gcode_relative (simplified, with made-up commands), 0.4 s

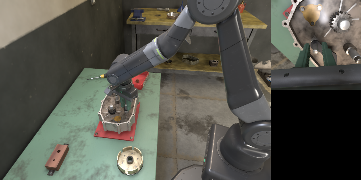R 563 5 123, 0 0 -100, 98 -21 0, 24. Camera 277 477 676, 34 -69 -64, -90 -43 -1

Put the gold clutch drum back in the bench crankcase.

G91 G1 X-17.0 Y28.2 Z35.5 A0.0 B0.0 C11.6 S45.1
